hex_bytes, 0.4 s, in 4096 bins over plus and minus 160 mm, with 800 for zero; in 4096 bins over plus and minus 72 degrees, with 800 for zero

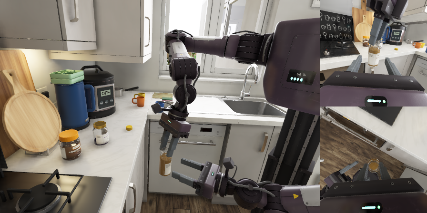R 37 342 498, -23 96 -14, -53 -1 85, 33. L 87 392 468, -88 0 48, 48 0 88, 69. Camera 477, 2 34 94, 100 -4 0

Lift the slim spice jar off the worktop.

7EF7CF7F98097FE7F8FF98008048048008008005F8
